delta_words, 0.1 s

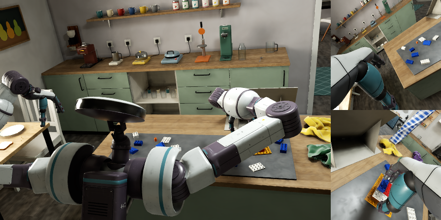R 311 844 1440, 2 100 0, 100 -2 8, 73, tips 22 11 153, 34 105 155, 9 105 154. L -625 567 1294, 0 100 0, -29 0 -96, 119, tips 21 14 152, 30 -130 154, 6 -130 154. Base. Camera 962, -5 42 90, 99 13 0

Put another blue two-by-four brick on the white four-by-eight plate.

R left 60 up 1 away 5 ccw 7 open 1t500499500i500500500m500500500 L away 1 tipaway 0i500500500m500500500
